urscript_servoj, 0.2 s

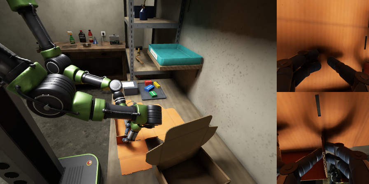R joints -2 28 44 40 -98 96, 490 -136 45, -47 -3 -88, 5 -100 0, 0, tips 0 -5 145, 12 10 147, -12 10 146. L joints -20 7 70 54 -57 83, 514 -32 20, 23 -20 -95, 0 -98 20, 12, tips 0 17 145, 12 -16 147, -12 -10 143. Torso joints 816. Base. Camera 470 -557 599, 16 82 -55, 98 -18 1
servoj([-0.0390, 0.4832, 0.7716, 0.6973, -1.7136, 1.6743]) # right
rq_move(255) # right
set_thumb([0.000, -0.005, 0.145]) # right
set_index([0.012, 0.010, 0.147]) # right
set_middle([-0.012, 0.010, 0.146]) # right
servoj([-0.3471, 0.1233, 1.2244, 0.9432, -0.9880, 1.4533]) # left
rq_move(230) # left
set_thumb([0.000, 0.017, 0.145]) # left
set_index([0.012, -0.016, 0.147]) # left
set_middle([-0.012, -0.010, 0.143]) # left
set_torso([0.816])
set_base([0.000, 0.000, 0.0000])

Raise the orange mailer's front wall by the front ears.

servoj([-0.0388, 0.4842, 0.7624, 0.6981, -1.7033, 1.6666]) # right
rq_move(254) # right
set_thumb([0.000, -0.007, 0.145]) # right
set_index([0.012, 0.012, 0.147]) # right
set_middle([-0.012, 0.012, 0.146]) # right
servoj([-0.3452, 0.1300, 1.1744, 0.9633, -0.9649, 1.4105]) # left
rq_move(183) # left
set_thumb([0.000, 0.016, 0.145]) # left
set_index([0.012, -0.025, 0.149]) # left
set_middle([-0.012, -0.048, 0.151]) # left
set_torso([0.815])
